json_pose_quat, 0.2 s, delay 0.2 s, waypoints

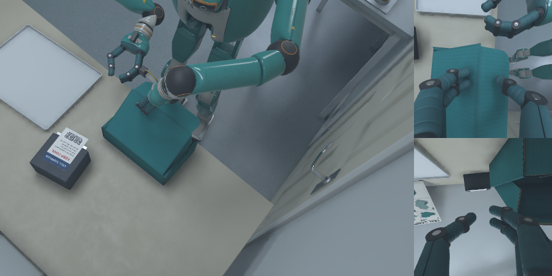R 518 -85 983, 98 8 -20, -7 100 4, 21, tips 0 -20 146, 12 18 147, -12 18 146. L 553 54 1021, -15 -40 -90, -98 15 9, 41, tips 0 29 146, 12 -28 147, -12 -28 146. Base. Camera 1045 324 1963, -44 -7 -89, -47 87 17
{"right": {"position": [0.518, -0.085, 0.983], "rotation": [0.632, -0.014, 0.774, 0.039], "gripper": 0.021, "thumb": [0.000, -0.020, 0.146], "index": [0.012, 0.018, 0.147], "middle": [-0.012, 0.018, 0.146]}, "left": {"position": [0.553, 0.054, 1.021], "rotation": [0.191, 0.644, -0.733, 0.105], "gripper": 0.041, "thumb": [0.000, 0.029, 0.146], "index": [0.012, -0.028, 0.147], "middle": [-0.012, -0.028, 0.146]}, "base": [0.000, 0.000, 0.000]}

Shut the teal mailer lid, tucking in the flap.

{"right": {"position": [0.580, -0.090, 0.977], "rotation": [0.432, 0.084, 0.887, 0.140], "index": [0.012, 0.019, 0.146], "middle": [-0.012, 0.019, 0.147]}, "left": {"position": [0.553, 0.054, 1.022], "rotation": [0.194, 0.646, -0.732, 0.099], "gripper": 0.040, "index": [0.012, -0.029, 0.147], "middle": [-0.012, -0.029, 0.147]}, "base": [0.001, 0.000, 0.000]}
